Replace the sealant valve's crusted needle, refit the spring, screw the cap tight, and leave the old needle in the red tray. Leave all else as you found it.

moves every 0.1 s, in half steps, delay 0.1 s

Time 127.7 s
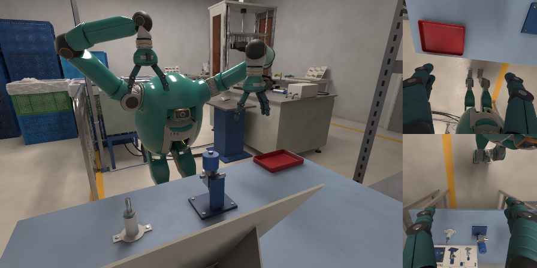C519 R448528464501600500587500549126t500425646i512574647m488574647e375488470 L549552455500600500413500451126t500575645i512426647m488426647e575504524

hold
R499494502e499486513 L500492500
R499478502498500499500e496458537 L499474502498500499500e503502497
R499460504e497432557 L499456504e504498495
R498446506498500499500e500418566 L499444504498500499500e497484497
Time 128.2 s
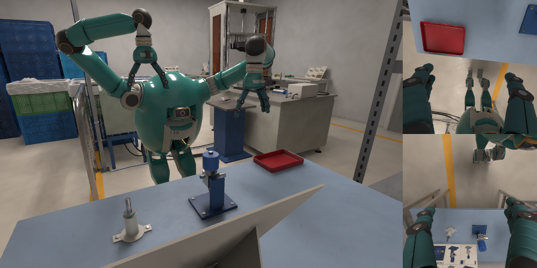C519 R447524465501600499587500549126t500425646i512574647m488574647e375484473 L549548455500600499413500451126t500575645i512426647m488426647e575504524

R499444504e503416568 L499440502498500499500e490472498
R499450502499500497500e506422561 L498450499e488468502
R500458500e507430548 L500458500e486466503
R500462500e505440530 L500464500e483468504
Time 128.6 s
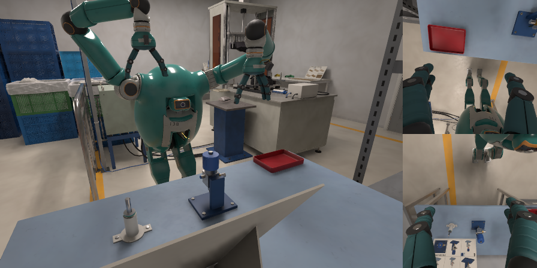C519 R447512466502600498587499549126t500425646i512574647m488574647e375466488 L549536455501600498413499451126t500575645i512426647m488426647e573498524

R501466498e506448513 L501468498e481472505
R502478494502500501500e507452503 L501484496502500501500e477478504
R504498491504500501500e510472495 L502506494504500501500e484496498
Re507492492 L501514496e493508495
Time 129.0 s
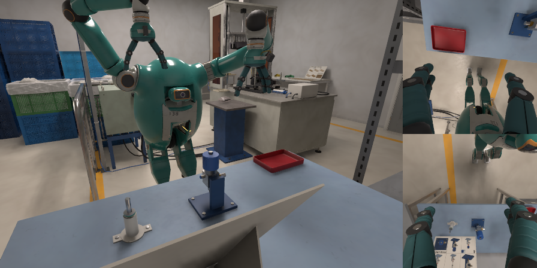C519 R447506465502600499587499549126t500425646i512574647m488574647e376454492 L549529455500600499413500451126t500575645i512426647m488426647e569492525

R501506496
R500494500498500499500
R499496504 L499494502
hold
